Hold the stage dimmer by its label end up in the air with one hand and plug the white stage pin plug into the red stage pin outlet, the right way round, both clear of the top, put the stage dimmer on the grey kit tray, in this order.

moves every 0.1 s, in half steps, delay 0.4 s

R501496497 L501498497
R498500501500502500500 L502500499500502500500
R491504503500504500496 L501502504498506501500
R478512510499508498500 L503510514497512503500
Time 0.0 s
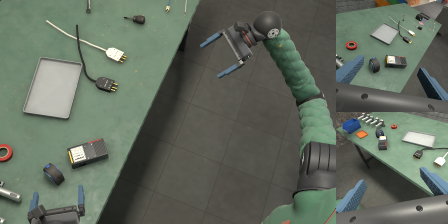C562 R561777443423555468454487588110e680846448 L451778330489547587598492517110e504847214

R464520519499512496497 L504518522496518506496
R451532528498518494500 L505528532494524506500
R440538534498522494496 L503532537492530507500
R434542536498524494500 L504536541492534507500
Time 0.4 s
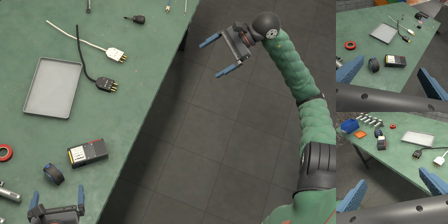C562 R559778444422555469456488589106e680846448 L451779331491548587599492514110e504847214

R431544538497524492497 L504538541490536508497e485484541
R431544538497524492500 L505538543490534508500
R433542539498524494497 L504536541490534508500
R435542538498524494500 L503536539490534508500
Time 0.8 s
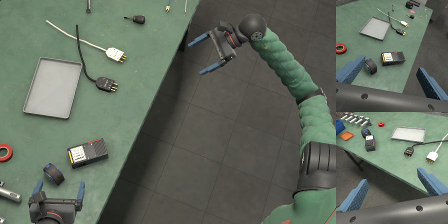C562 R546787452421559480470491595100e678843451 L452787340508553584600498492106e501844219

R433542539498526494497 L503536539491534510496
R433544537498526494500 L503538539491534510500
R434542536498524494496 L503536539492534507500
R433544539497524492500 L502536540490534508500e485472559
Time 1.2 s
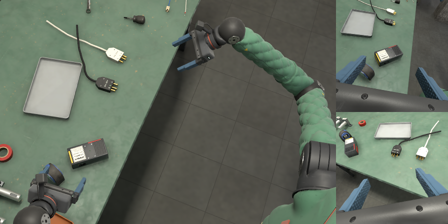C562 R531797460422562492485495599094e675837456 L452796349525560576594502467103e498839227

R433542539497526492497 L502538540490534508496
R435542538498526494500 L503538537491534510500e478456544
R434542536498524494497 L503536537491534510500e470440534
R434542536496524495500 L500534536491534510500e467432533
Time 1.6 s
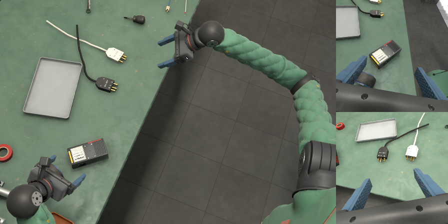C562 R518806468425566502501497600087e670833460 L452803357538566565585504447099e495835233

R435540538498524494497 L498536537492532507497e471432542
R435542538497524492500 L498536537492532507500e475430547
R435542538497526492500 L498536537491534510500e479428559
R442538534498522494500 L500532534491532510500e486436562
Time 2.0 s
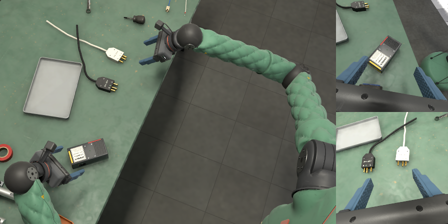C562 R502817477430570515520499598081e657828466 L453813367549573547566504425095e489823244

R448532527499520496500 L500526530492526507500e489438557
R461520521499516498500 L501518521496520506500e494454547
R474512511499510498500 L500510511498512505500
R489502504 L501504504499506503500
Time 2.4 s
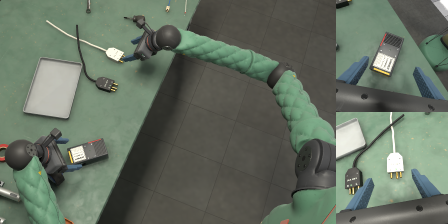C562 R489827486438574525537500593078e641830466 L452821375554579529546502411092e484810253

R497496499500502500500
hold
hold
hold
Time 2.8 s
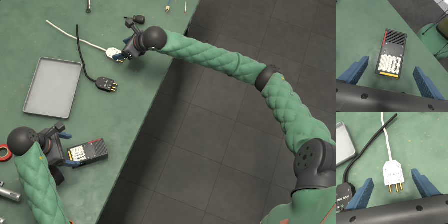C562 R482831489441576529544500590078e634833465 L451825378555581522536500407092e483804257

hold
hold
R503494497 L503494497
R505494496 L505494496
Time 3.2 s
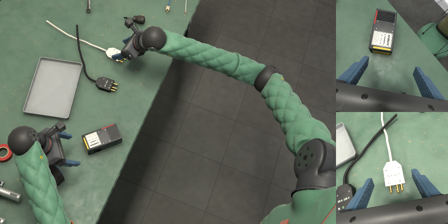C562 R482831489441576529544500590078e633833464 L452825379555581521536500407092e483804258

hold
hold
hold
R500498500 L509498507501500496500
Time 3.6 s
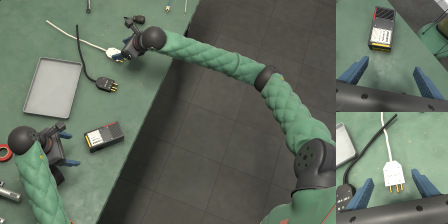C562 R483831489441576529544500590078e633833464 L452825378555581521536500407092e483804258

R498502501 L520500520504498492500
R492508503 L536504542507494485500
R489514504500500500497 L547508555510492480500
R485520505 L555516559509492478500
R483526506500502500494 L553526553508492482500
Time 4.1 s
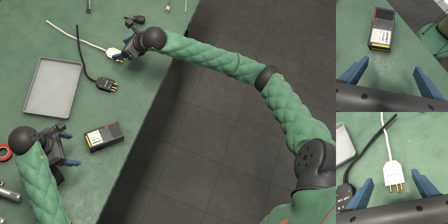C562 R482831489441576529544500590078e633833464 L453825380556580522536500407092e484805259

R484526508 L544538535505496490500
R483522506 L535546521502498495493
R485518505 L527546511
R488516502 L524542508500500500492
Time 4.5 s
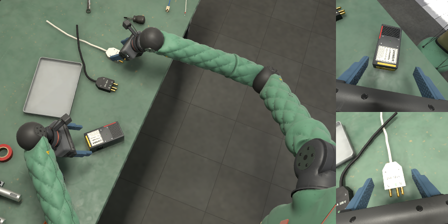C562 R479836491441576529544500590072e630835463 L463828391566570529541500409092e488812266

R492512503 L521534505
R495508504501500502497 L517524505
R496504501501500502497 L511514502
L506508500
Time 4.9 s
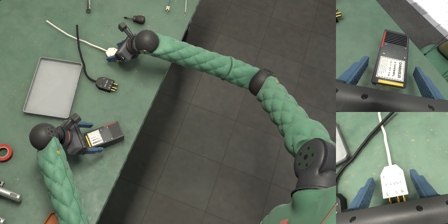C562 R476841492442576529545500589072e628837462 L469838396568567531543500409084e491819267

L504502499
R501496497
R501496497500500500460 L503496497500500500460
R501496497500500500460 L501498497500500500460
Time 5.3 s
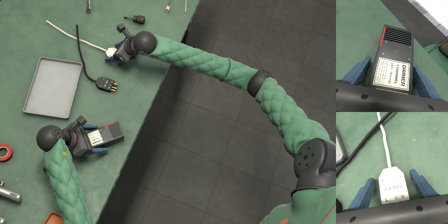C562 R474844493441575529545500589069e627838461 L472843398567567531542500409084e493821268

R501496497500500500460 L501498497500500500460
R502496499502500499490 L501496497500500500460
R502496499502500499490 L501496497500500500490
R501496497500500500490 L501496497500500500490
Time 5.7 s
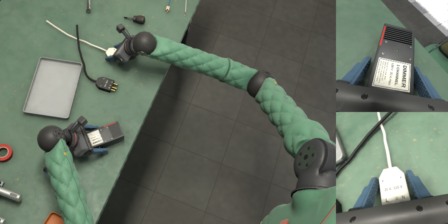C562 R474844493441575529545500589049e627838461 L472844397567567531542499409075e493821268

L501496497500500500490
hold
hold
hold
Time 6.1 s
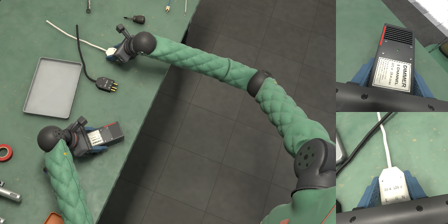C562 R474844493441575529545500589049e627838461 L472844398567567531542500409065e493821268

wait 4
L501496496
hold
hold
hold
R505492496e487508492 L503492497
R508486493 L503488497
R519478489 L501482497
R531470485 L501474497
R545466477 L504464499
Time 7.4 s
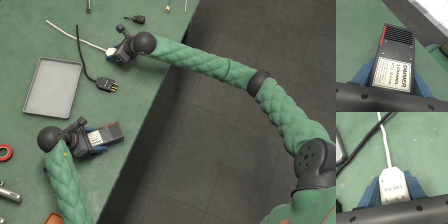C562 R474844493441575529545500589049e627838461 L472844397567567531543500409065e493821267

R556464471 L501456497
R563466469 L501452497
R566468466 L499446498
R568468465e550492503 L500444500503498501500
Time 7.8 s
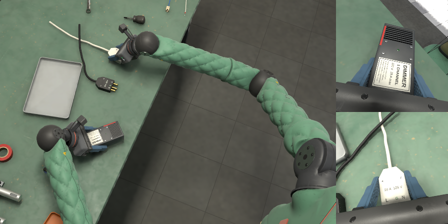C562 R478840491441575529545500589049e632836462 L472841397567567531542499409065e492819267

R570466464e549492501 L501442502
R568466465e549490501 L502444506503496503500
R566466466e546490503 L501444508506494504500e498484518
R561458469 L500446511507492508500e497484514
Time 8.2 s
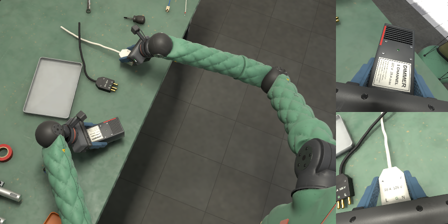C562 R491834484441575530545500589049e645833464 L472831397567567531543500410065e490815267

R552450473 L501448515508492510500e497482514
R537434480 L500446519509490512500e497478514
R524426485498500501500 L501450521509488512500
R502424487495500504500 L499448522509488514500
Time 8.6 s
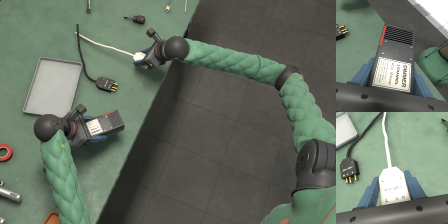C562 R506827477441575530545500589049e657830465 L472821399564568536546504411065e488812267

R479434484492498507500 L499450522509488514500
R455446480485498512500 L501450521511488513500
R437458474478496516500 L500452519510490511500
R426468467475496520500 L500456517509490512500
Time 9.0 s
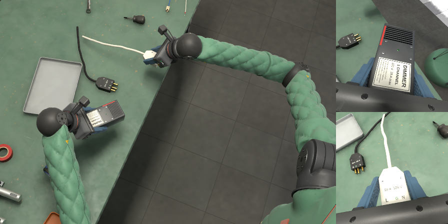C562 R512814473441575529545501589049e658825467 L472811404554572544552513415065e487808267

R423470464474496522500 L501460515508490510500
R431474467476496521500e422552473 L502470510506492506500
R441478472479498518500 L503472508506496504500
R460484478485498512500 L501480504503498503500
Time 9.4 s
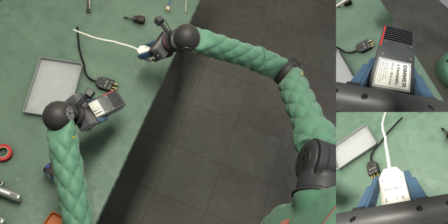C562 R504806470435574520543513589049e649825468 L472803408544573552556522420065e486805267

R476486487490498508500 L503484501503498503500
R491490493
R499494496499500503500
R501496497 L501494496
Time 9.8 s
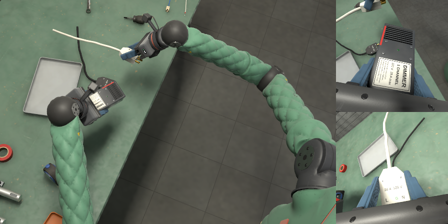C562 R487801463425566505537536585049e632835463 L472797412537573557559529425065e485802267

hold
hold
hold
L504494499
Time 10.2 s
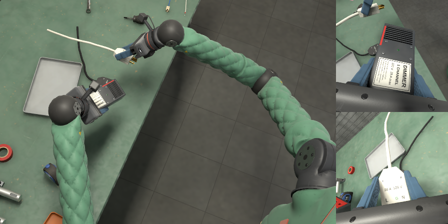C562 R485800462423564502536540585049e631836462 L472796412535573558559530425065e485802267

R506496498
hold
hold
hold
hold
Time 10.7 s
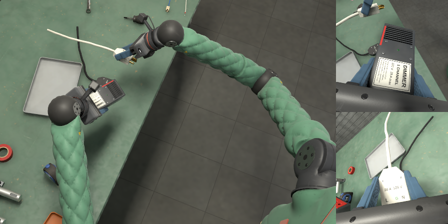C562 R485800462423564503536540585049e631836462 L472796412536573558559530425065e485802267

R501494496496500501500 L503492497501498497500
R497492492492502503500 L505490496502498495500
R491488486486502507500 L506488494505498490500
R486486479478504510500 L508486493506496487500
R482486473472504510500 L510484492508494482500
R478482470466504512500 L512484491510494480500
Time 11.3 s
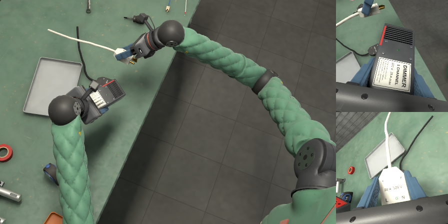C562 R485800462423564501536541584049e630837462 L472796412536573558560530426065e485802267

R478480470464504513500 L512482491509494478500
R478480470464504513500 L512480493509492478500
R478480470464504513500e455546452 L514482493509492478500
R478480470465504515500 L512482491510494480500
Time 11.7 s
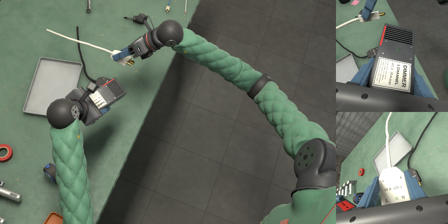C562 R482798459420559495535554576049e627841458 L473794411540568562564527428065e486806266

R479480471465506515500 L512482491512494479500
R479482471464506513500 L510482492511494477500
R479480471464504513500 L510482492509492478500e520538508
R479478471466504512500 L510480492510494480500
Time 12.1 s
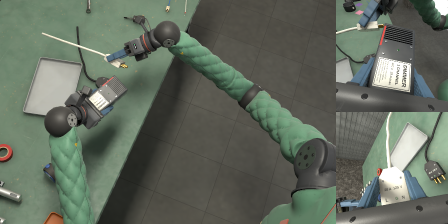C562 R477795452414547482531578555049e617852448 L476791410547555569573520434065e488814263

R479478471464504513500 L512480491511494477500
R480478473464504513500 L510480492509494478500
R480480473465504515500 L510482492509492478500
R480480473467506514500e455538433 L512480491510492480500
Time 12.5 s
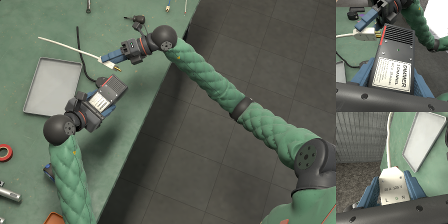C562 R472792447410535475525590535049e612858441 L477788409551544574578513438065e490819263

R480480473464506513500 L509482490510494480500
R478478474464504513500 L509480490512494479500
R478478474464504513500 L510482492511494477500
R480478473464506513500 L510482492509492478500
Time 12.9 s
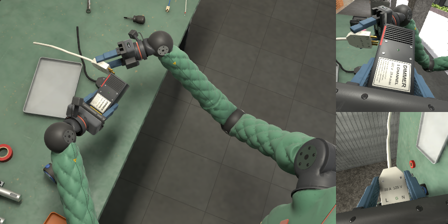C562 R467788441406517470516599506049e602868426 L479785408553530579583503444065e495829261

R482478474465506515500 L509482490510492480500
R480480475465504515500 L509480490510494480500
R479480476464504513500 L507482491509494478500
R479480478464504513500 L510480492509494478500
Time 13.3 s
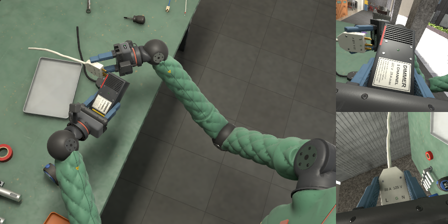C562 R462784436404501471507598479049e593874412 L481782406553516584585493448065e499836261

R483480476466506512500 L509482490510494480500
R485480476468506512500 L507482491510494480500
R491480476472504510500 L505484492508494482500
R501482478478502510500 L506486494508494487500
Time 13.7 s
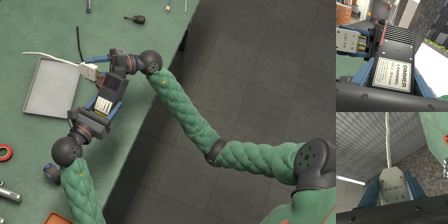C562 R458781432404485476497589455049e585878396 L482779405550503587586483452065e504843260

R514482480486502507500 L505490496505496492500
R525484480
R529486481498502501500
R526488482
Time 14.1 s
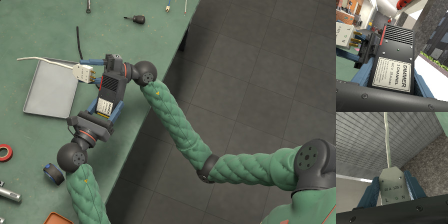C562 R455778427405473484489576436049e579880381 L483776404545491589585474454065e508848260

R518490485
R514490491
hold
L503494497
